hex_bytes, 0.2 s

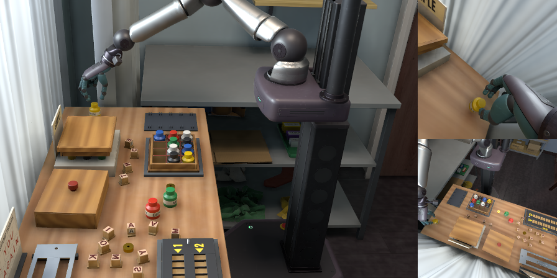R -376 811 1695, 1 100 0, -98 1 -17, 32, tips 15 23 124, 24 71 126, 6 71 126, -10 40 66, -21 39 60. Base. Camera 1693, 2 50 87, 100 -5 0

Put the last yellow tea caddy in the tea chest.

7F98078137F780581BA9B800800800800800800800800800800800800800800800800800800
